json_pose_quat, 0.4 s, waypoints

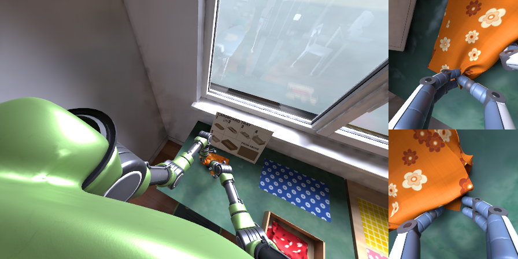R 416 35 19, -1 -2 -100, -56 -83 2, 33, tips 0 -25 145, 12 24 147, -12 24 147. L 489 152 48, 16 7 -99, -90 -40 -17, 0, tips 0 16 142, 12 5 144, -12 3 143. Base. Camera 97 33 1010, 50 25 -83, 45 -89 0
{"right": {"position": [0.416, 0.035, 0.019], "rotation": [0.011, 0.956, -0.293, -0.002], "gripper": 0.033, "thumb": [0.000, -0.025, 0.145], "index": [0.012, 0.024, 0.147], "middle": [-0.012, 0.024, 0.147]}, "left": {"position": [0.489, 0.152, 0.048], "rotation": [0.071, -0.836, 0.543, -0.049], "gripper": 0.000, "thumb": [0.000, 0.016, 0.142], "index": [0.012, 0.005, 0.144], "middle": [-0.012, 0.003, 0.143]}, "base": [0.000, 0.000, 0.000]}

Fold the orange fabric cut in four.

{"right": {"position": [0.434, 0.035, 0.019], "rotation": [0.010, 0.956, -0.292, -0.005], "thumb": [0.000, -0.025, 0.146], "index": [0.012, 0.025, 0.146], "middle": [-0.012, 0.024, 0.146]}, "left": {"rotation": [0.072, -0.833, 0.546, -0.049], "thumb": [0.000, -0.006, 0.132], "index": [0.012, 0.022, 0.133], "middle": [-0.012, 0.019, 0.134]}, "base": [0.000, 0.001, 0.000]}
